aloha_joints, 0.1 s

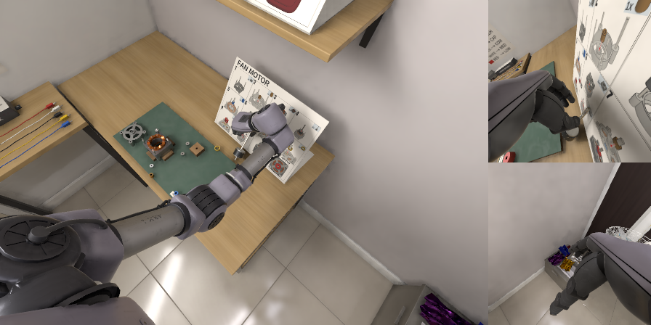R joints -3 7 135 -21 -100 67, 403 -362 246, 31 13 -94, 38 -92 0, 96, tips 15 -12 123, 26 105 124, 5 106 125, -16 106 122, -40 102 103. L joints 32 0 61 -38 -92 97, 576 377 118, 9 1 -100, 12 -99 0, 28, tips 15 -26 125, 22 -69 125, 5 -68 125, -11 -40 66, -27 -38 60. Torso joints 480. Base. Head 43 63. Camera 206 43 833, 33 31 -89, 68 -73 0
[0.557, -0.009, 1.064, -0.662, -1.612, 1.695, 0.29, 0.015, -0.026, 0.125, 0.022, -0.069, 0.125, 0.005, -0.068, 0.125, -0.011, -0.040, 0.066, -0.027, -0.038, 0.060, -0.051, 0.122, 2.349, -0.372, -1.748, 1.162, 1.00, 0.015, -0.012, 0.123, 0.026, 0.105, 0.124, 0.005, 0.106, 0.125, -0.016, 0.106, 0.122, -0.040, 0.102, 0.103, 0.480, 0.000, 0.000, 0.000, 0.754, 1.101]

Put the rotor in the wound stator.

[0.547, -0.009, 1.028, -0.662, -1.572, 1.715, 0.29, 0.015, -0.026, 0.125, 0.022, -0.069, 0.125, 0.005, -0.068, 0.125, -0.011, -0.040, 0.066, -0.027, -0.038, 0.060, -0.052, 0.122, 2.350, -0.372, -1.748, 1.162, 1.00, 0.015, -0.012, 0.123, 0.026, 0.105, 0.124, 0.005, 0.106, 0.125, -0.016, 0.106, 0.122, -0.040, 0.102, 0.103, 0.480, 0.000, 0.000, 0.000, 0.754, 1.101]
